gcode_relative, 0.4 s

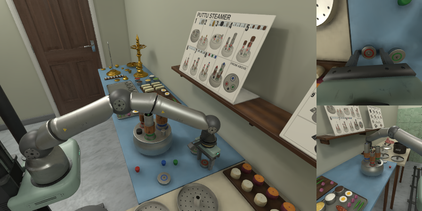R 699 -213 857, 0 0 -100, -18 98 0, 62. Base. Camera 320 -647 1510, 30 80 -52, 93 -37 -4

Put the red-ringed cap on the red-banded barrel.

G91 G1 X0.0 Y0.0 Z-0.5 A0.0 B0.0 C0.0 S21.9
